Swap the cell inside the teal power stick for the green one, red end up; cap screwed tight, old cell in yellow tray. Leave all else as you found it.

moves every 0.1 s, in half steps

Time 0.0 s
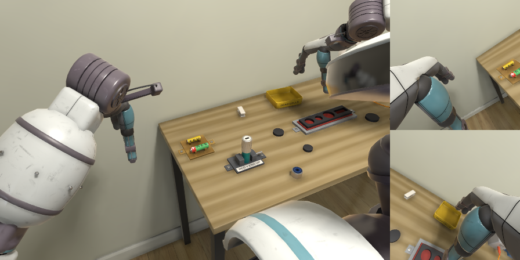C538 R592619461500600500464500593119t521486652i530630654m506630655e701533385 L450614390500600500536500407119t522514652i530370654m506370654e404614281

hold
B495501504
B482504513
B466508526
B454511534
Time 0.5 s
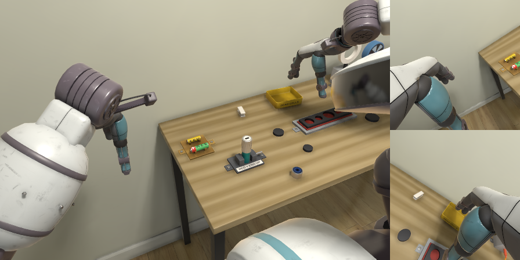C538 R584620454500600499460501592119t521486652i530630654m506630655e698533383 L446615377500600499541499409119t522514652i530370654m506370654e405614269

B451511536
B458509531
B473506520
hold
hold
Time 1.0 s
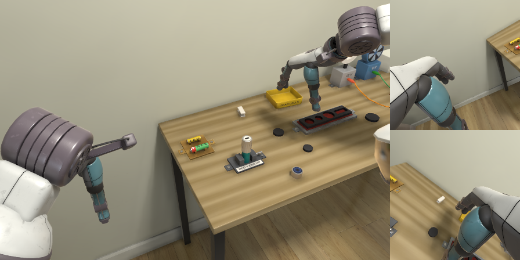C538 R573618437500600500453500588119t521486652i530630654m506630655e690533375 L442614349500600501547501412119t522514652i530370654m506370654e409614235

hold
hold
hold
hold
hold
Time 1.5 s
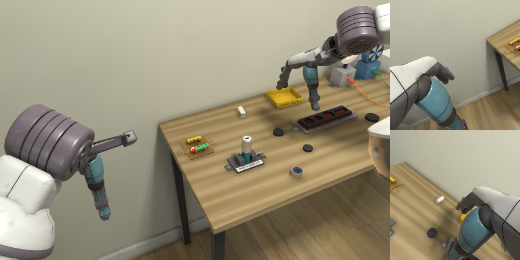C538 R573618438500600500453500588119t521486652i530630654m506630655e691533376 L441614350500600500547500412119t522514652i530370654m506370654e409614237

hold
hold
hold
hold
hold
Li502500500m501500500
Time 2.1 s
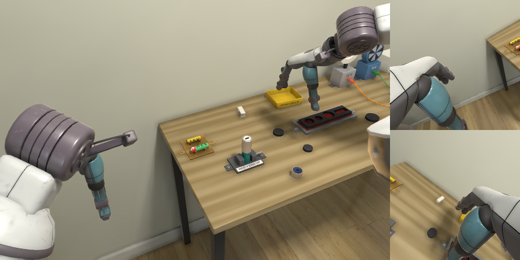C538 R573619438500600500453500588119t521486652i530630654m506630655e691533376 L441614350500600500547500412119t522514652i530370654m506370654e409614236

Li503500500m502500500
Li503500500m503500500
hold
hold
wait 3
Ri499500500m500494500
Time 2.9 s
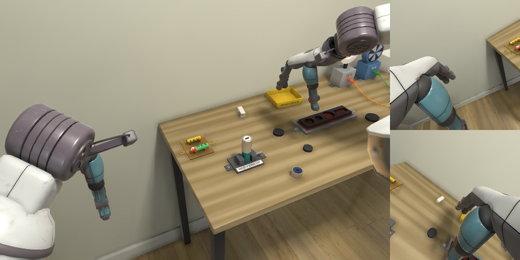C538 R573619438500600500453500588119t521486652i530630654m506630655e691533376 L441614350500600500547500412119t522514652i533371654m509370654e409614236

Ri496500500m500465495
Ri494500499m501435470
Ri493500499m502438449
Rm503464448
Rm502489469
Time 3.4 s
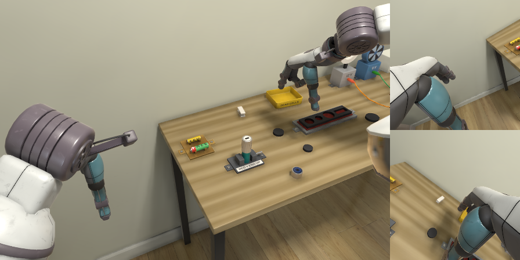C538 R573619438500600500453500588086t521486652i522629653m508556600e691533376 L441614350500600500547500412119t522514652i533371654m509370654e409614236

hold
Rm500499496
hold
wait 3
R509502498496500507500 L514498509500508500500t500499500i500504501m500501500
R519504496492500517500 L532496521500518500500t500496501i500507501m500505500
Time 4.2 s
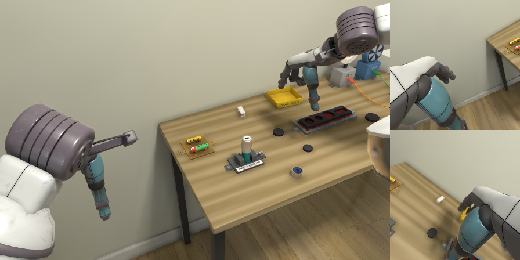C538 R573619438499600499453500588085t521486652i522630653m508554593e692534375 L442614351500600500546500411119t522513652i533372654m509370654e409614237

R532506495487500524500 L550492533500530500500t500493501i500510501m500508500
R539508492484500529500 L561490540500536500500t500491501i500510500m500510500
R541510490483502533500 L567490543500540500500t500490501i501510500m500510500
R541510490482502535500 L569490543500540500500t500489500i501510500m500511500
R541510490482500537500 L569490543500540500500t500489500i500510500m500511500
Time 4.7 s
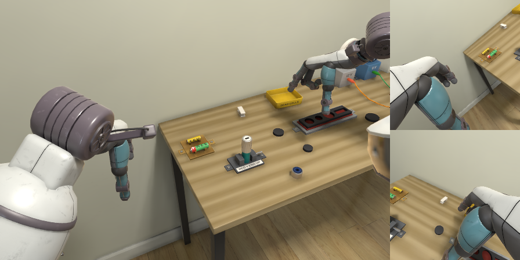C538 R581620435474596487454500589085t521486652i522629653m508554593e712560368 L457612360500600500517500401093t522500654i534388655m509385654e409620254

R541512490482500537500 L569494543500540500500t500490500i500510500m500511500
R541514488480500535500 L567496543500540500500t500490500i500510500m500511500
R539512490481500533500e532680456 L567496543500540500500t500490500i500504500m500511500
R539512490482500535500e517674450 L564498544500540498500t500490500i500504500m500505500
R539514488482500535500 L566500545500540498500t500497500i500504500m500505500
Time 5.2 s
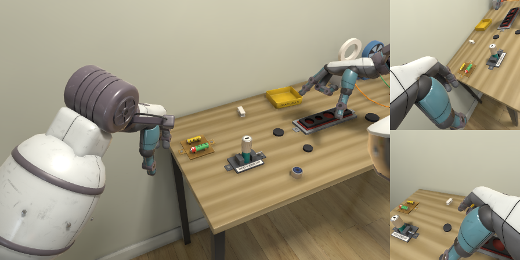C538 R590622432447580473454500589085t521486652i522629653m508554593e723605357 L474610371500600500482500402063t522484653i534400655m509401654e413624273

R539514488483500533500 L567500543500540498500t500498500
R537512489483500531500 L570502544500542500500i500501500m500501500
R532510493484500527500 L568506545500542500500t500492499i500504499m500504499
R524510493487500524500 L568508545500540500500t500499500i500501500m500501500
R513506495 L567510543500540498500t499500500
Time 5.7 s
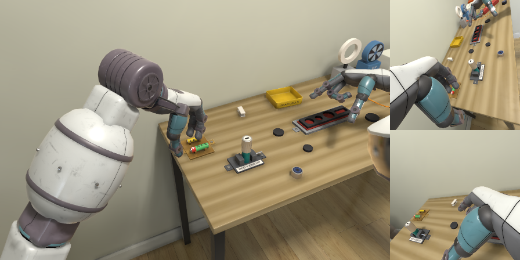C538 R598624429428560464455500589085t521486652i522629653m508554593e721634345 L491611383500600500448499414052t522478653i534406654m509405654e420627293

R505502497497500505500 L567512543500540498500i500498500
L567512543500540498500m500499500
L568514545502542500500
L570516546502542500500
L570518546500540500500
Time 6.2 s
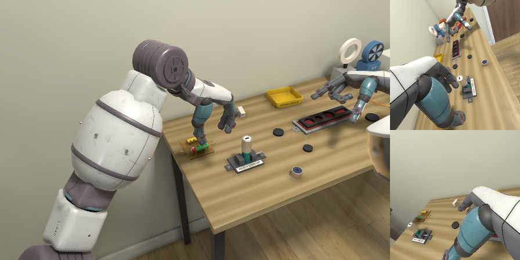C538 R598624428427557463455500589085t521486652i521629653m508554593e720636344 L508615394500600500421500438056t521480653i534404654m509404654e431629312

L569520543500540500500
L567520543500540500500
L567520543500540500500
L565520542500538500500
L556518536500532498500
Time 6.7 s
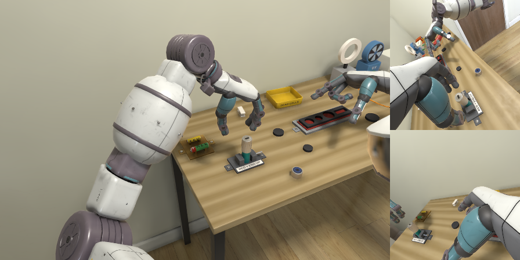C538 R598624428427557463455500589085t521486652i521629653m508554593e720636344 L525620405500600499405499469056t521480653i534404654m509404654e445630328

L543514528502526498500
L523508515502516500500
hold
L500500500500500500500
R500500500
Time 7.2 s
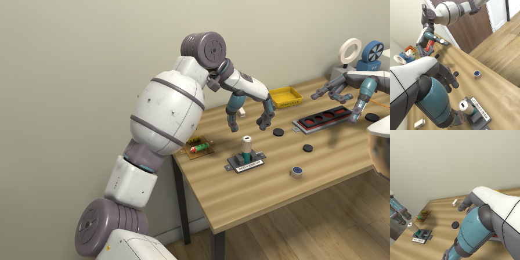C538 R598624428427557463455500589085t521486652i521629653m508554593e720636344 L531622409500600500402500481056t521480653i534404654m509404654e451630334

L500500500
hold
hold
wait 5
L500512502t500498500i500502500m500502500
L500526502t500495500i500505500m500505500
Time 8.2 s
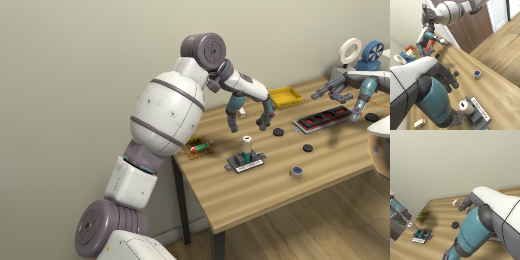C538 R599624428427557463455500589085t521486652i521629653m508554593e720636344 L531623409500600500402500481054t521480653i534405654m509405654e451630333

L499542504t500495500
L499548504t500495500i500505500m500505500
L500552502t500496500i500505500m500505500e495524483
L500548500t500496500i500505500m500505500
L500540500t500496500i500505500m500505500
